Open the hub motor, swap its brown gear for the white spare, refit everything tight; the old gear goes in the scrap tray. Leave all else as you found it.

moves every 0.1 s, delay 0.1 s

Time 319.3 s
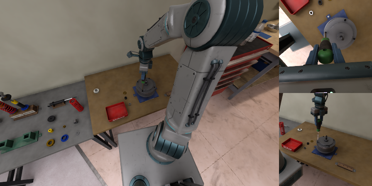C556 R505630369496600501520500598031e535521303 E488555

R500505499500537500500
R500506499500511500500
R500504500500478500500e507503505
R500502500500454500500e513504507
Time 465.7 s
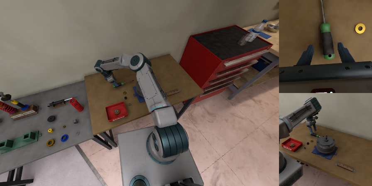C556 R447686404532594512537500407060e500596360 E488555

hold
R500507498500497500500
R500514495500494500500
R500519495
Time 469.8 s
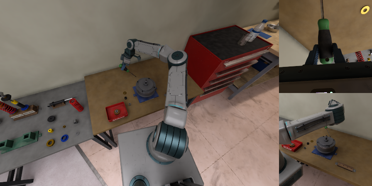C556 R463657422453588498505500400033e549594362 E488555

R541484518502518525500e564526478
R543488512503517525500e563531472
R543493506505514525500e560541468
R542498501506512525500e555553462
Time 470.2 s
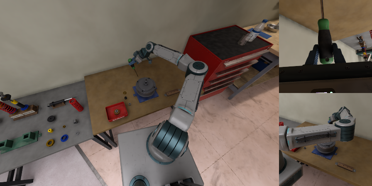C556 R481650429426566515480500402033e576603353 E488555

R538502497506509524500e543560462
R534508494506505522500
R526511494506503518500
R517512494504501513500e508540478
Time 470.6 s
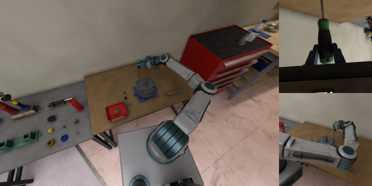C556 R496652428412537529469500405033e594627338 E488555

R513511494501500504500e507509489
R515510494498499493500
R518510494495499484500
R517511494493500479500
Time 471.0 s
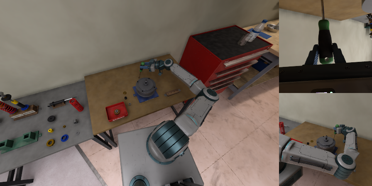C556 R503656426411535529469500405033e598635332 E488555

R514511495492500478500
R513510495492499478496
R513508496492499478500
R513508496492500477500
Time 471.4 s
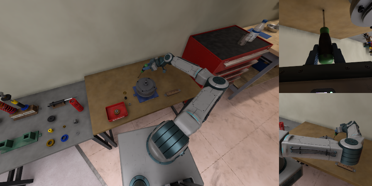C556 R509660423425562524469500405032e599613335 E488555

R512508496493500477500
R512508495493500477500e477457513
R510506497494500482500
hold
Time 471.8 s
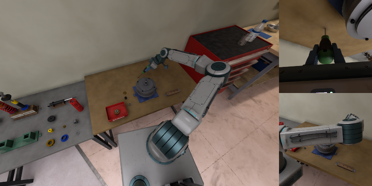C556 R514663422449584517469500405032e592593340 E488555

R501501500499500497500
hold
R500500500
R500500500500500500490
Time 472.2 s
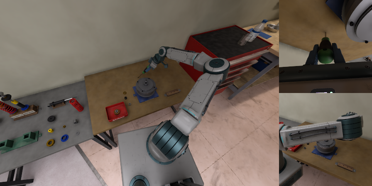C556 R515663422452587516469500405031e589590341 E488555

hold
R500494500
R500483500
R500468500500497499500
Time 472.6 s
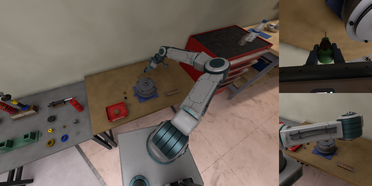C556 R515662421452587516469500405031e589589341 E488555

R500455499500491499500
R497449495500479497500e491488503
R494449488499465492500e479489512
R491455483500457486500e468484517
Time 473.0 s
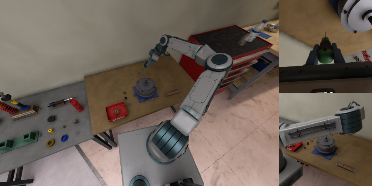C556 R514644420454588506489501401031e587583341 E488555

R488461479503457483500e466477514
R486469475506459482500
R484475473509460482500
R480481471511459484500
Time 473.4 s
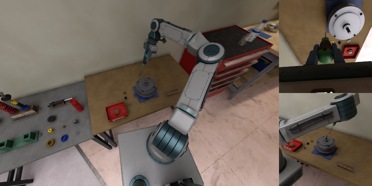C556 R510628411479597490548501412031e575574345 E488555

R476486469512458486500e488478494
R475493468511458491500
R475500469508461495500
R479507475504467498500
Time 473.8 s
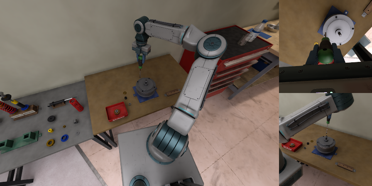C556 R500624398500600500589500454031e569564343 E488555

R485512483501476500500
R492512491500485501500e504511505
R498507497
hold
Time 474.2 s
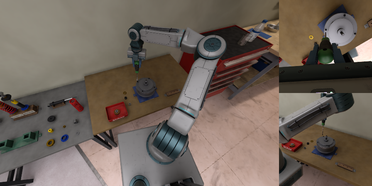C556 R495628392500600503599500484031e569566344 E488555

hold
hold
R502500505500515500500
R504500508499530500500
R503501507499537500500e492490498
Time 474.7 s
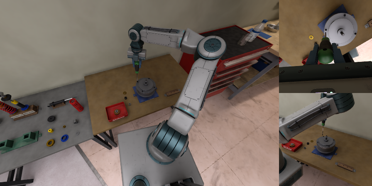C556 R495629392500600503597500477031e569566344 E488555

R501504502500535499500e493492498
R500507500500522499500
R499508499
R500506500500501500500
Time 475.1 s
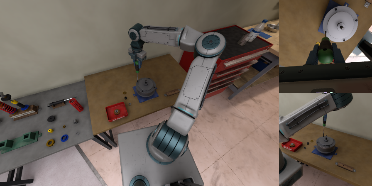C556 R496630394502600502577500437031e567562343 E488555

hold
hold
R500502500500525500500
R500502500500549500500e491485494
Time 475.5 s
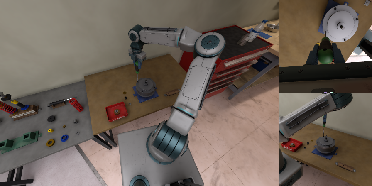C556 R496631394502600502577500436031e567563344 E488555

R500502500499561500500
R499502500499562500500
R499502500500563500500e486481492
R499502499500563499500
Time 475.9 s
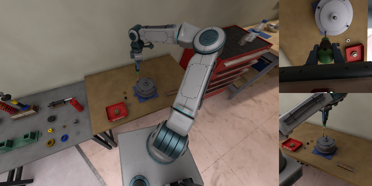C556 R496631394502600500510500401031e562555340 E488555

R499502500500562500500e486483492
R499502500500562500500
R499502500500563500500e484484491
R499502500500563500500
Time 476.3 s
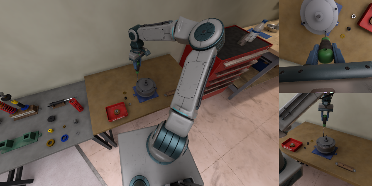C556 R496631394502600498429500430031e556548337 E488555

R499502500500562500500
R499502500500562500500e484486491
R499502500500562500500
R500502500500562500500
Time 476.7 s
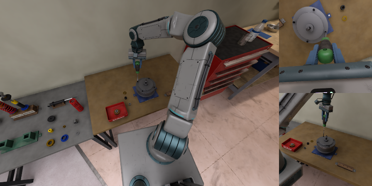C556 R495631394500600498401500511031e549542333 E488555

R500502500500563500500e482488491
R499502500500563500500
R499503500500562500500
R499503500500562500500e482492492
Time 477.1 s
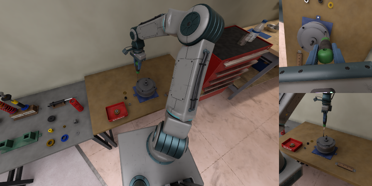C556 R495632393498600499446500584031e542536329 E488555

R499503500499562500500
R500503500499558500500
R500503499500538500500
hold
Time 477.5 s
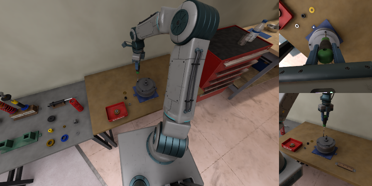C556 R495631394498600501530500596031e534533325 E488555

hold
R500502500499500500500
hold
hold
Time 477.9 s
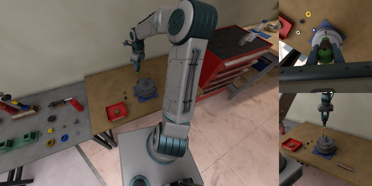C556 R495631393498600501542500591031e532532324 E488555

R500497500500474500500e511503503
R500492500500450501500
R501493501500438501500
R500497500500438500500e518508509
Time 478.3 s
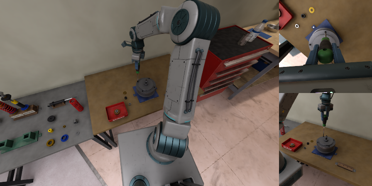C556 R495630393498600501510500600031e536533325 E488555

R499501500500437500500
R500500500500438500500
R501500500500438501500e518512510
R500500499500438500500
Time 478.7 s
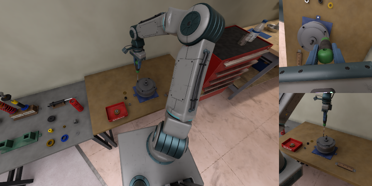C556 R495630393499600498429500570031e543537329 E488555

R501500500500438500500e519514511
R500500500501438500500
R501500500500437501500e519516510
R501500500500437500500
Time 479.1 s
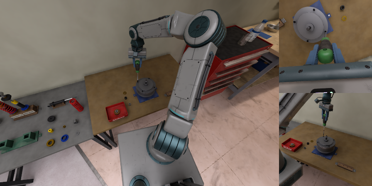C556 R495630393501600498401500489031e550542333 E488555

R500500501500438500500e518518510
R500500500501438501500
R500500500501438501500
R501500500500438500500e516519509
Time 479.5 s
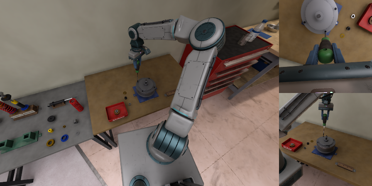C556 R496630394502600499447500415031e558549337 E488555

R499500500500437500500
R500500501500437501500e515521509
R501500500501438501500
R500500500501438501500e514521508
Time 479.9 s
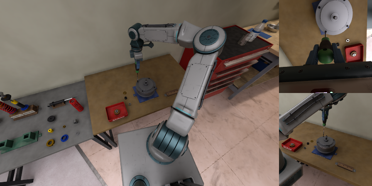C556 R496629394502600500533499406031e564557341 E488555

R500501500501437500500
R500503501501441500500e511523509
R500505500501462500500
R500507500500490500500
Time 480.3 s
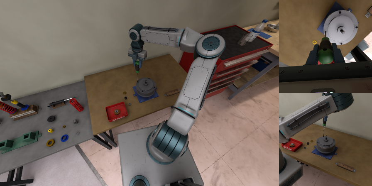C556 R496630394501600502594500465031e569566344 E488555

R500505500499523500500
R500503500500548500500e493485495
R500502499500560500500
R499502499500563499500e488480493
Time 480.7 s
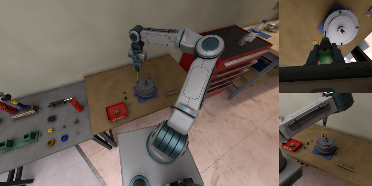C556 R496632394501600502585500447031e568565344 E488555

R499502500499563499500
R499502500499563500500
R500502500499564500500e486481492
R499502500500564500500
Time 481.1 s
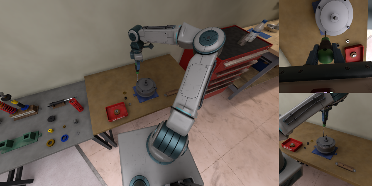C556 R496632394502600500512500401031e563556341 E488555

R499502500500563499500e485483492
R499502500500563499500
R499502500500563500500
R500502500500564500500e484484490
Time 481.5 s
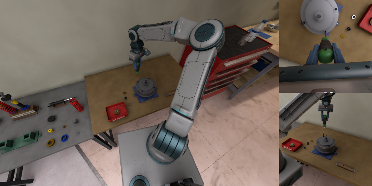C556 R496632394502600498430500428031e556549337 E488555

R499502500500563500500
R499502501499563500500
R499502501500563500500e482486491
R499502500500563499500
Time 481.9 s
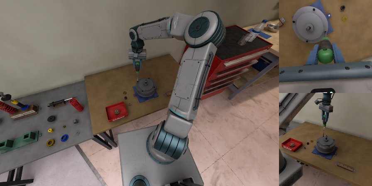C556 R495632394500600497400500510031e549542333 E488555

R500502500500563500500
R500502500500563500500e483489491
R500502500500563500500
R500502500499563500500
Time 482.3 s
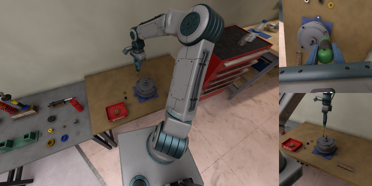C556 R495632394498600499445500584031e542537329 E488555

R500502500499564500500e481492492
R499502500499559499500
R499502500500538499500
R500502500500516500500
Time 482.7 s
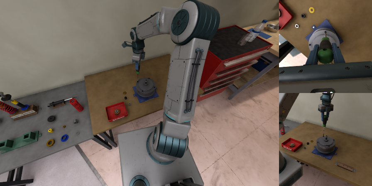C556 R495632394498600501530500595031e534533325 E488555

R500502500
hold
R500501500500496500500
R500496500500475500500e510502503
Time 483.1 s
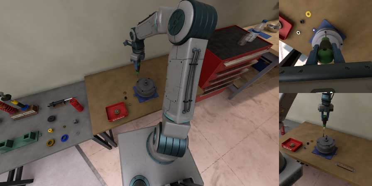C556 R495632394498600501543500590031e533533325 E488555

R500492500500452501500e517504504
R501493500500440501500e519506506
R500498500500438500500e518509508
R499501500500437500500
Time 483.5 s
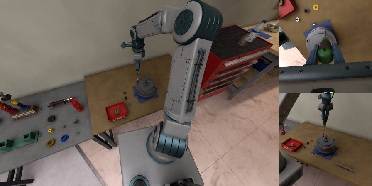C556 R495630393498600500488500599031e538534326 E488555

R500500500500437501500
R501499500500438501500e519511510
R500500500501438500500
R500501500501438500500e518514511
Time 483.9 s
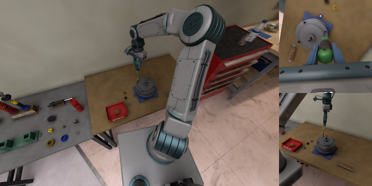C556 R495630394499600498415500553031e545539330 E488555

R500500499500437500500
R501499500500437500500e518516510
R500499500500438501500
R500500500500438501500e518518510
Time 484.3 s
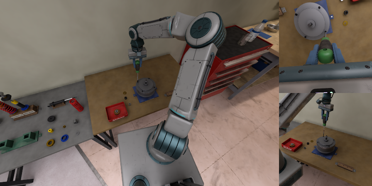C556 R495630394501600498406500466031e553544334 E488555

R501500500501438500500
R501501500501438500500e516518510
R500500500500438500500
R500500500500437501500e515521510
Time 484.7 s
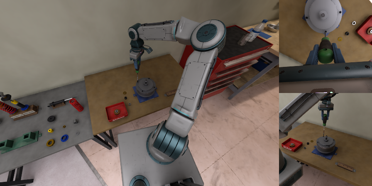C556 R496630394503600499467500406031e559551338 E488555

R500500500501437501500
R500500500501437501500e514521508
R500500500501438500500
R500502501500438500500e512523509
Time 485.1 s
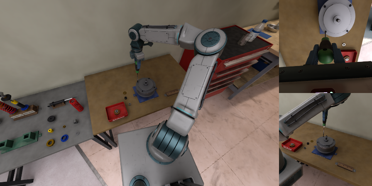C556 R496630394502600501553500415031e565560342 E488555

R500503500500442500500
R500505500500462501500
R500506500500489500500
R500504500500522500500e498496499
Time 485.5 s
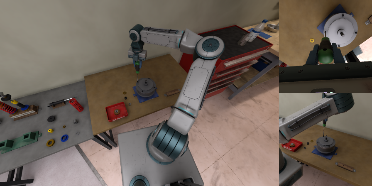C556 R496631394501600502597500475031e569567345 E488555

R500503500500548500500e493487496
R500502500500560500500
R499502499500563499500e487479493
R499502500499564499500
